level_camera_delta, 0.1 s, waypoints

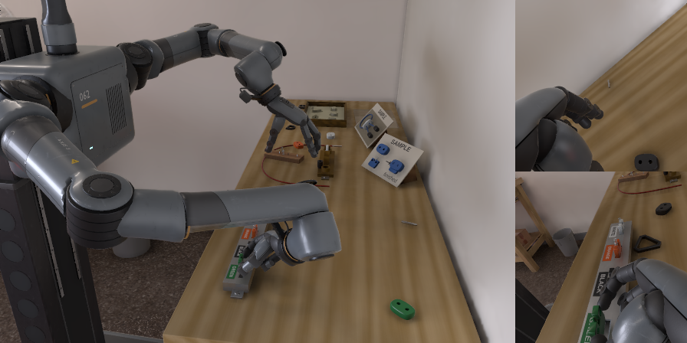R -41 551 782, -77 64 5, 22 20 95, 15, tips 17 24 107, 26 67 109, 6 44 68, -13 41 61. L 80 424 1097, 0 100 0, -98 0 22, 96, tips 17 13 122, 29 -106 123, 6 -107 125, -18 -107 121. Base. Camera 592, -1 40 91, 100 2 0

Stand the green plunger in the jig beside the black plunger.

R501502500502504500497t500502499i500496498m500500500r500501499 L500499500
